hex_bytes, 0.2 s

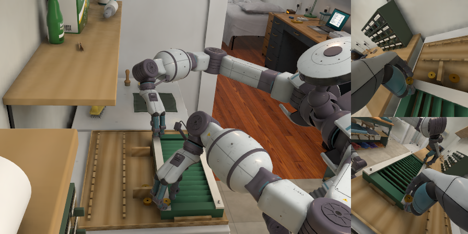R -28 746 1236, 2 100 -5, 30 -5 -95, 30, tips 21 32 153, 34 83 155, 9 83 155. L 28 746 831, -2 100 -4, 65 4 76, 30, tips 22 -33 153, 34 -83 155, 9 -84 154. Base. Camera 825, 3 48 88, 100 -7 0

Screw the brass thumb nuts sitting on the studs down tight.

800800800800800800BFB8008008008008008008008008007FD7F97FC7FD7EF7F8C12800800800800800800800800800800800800
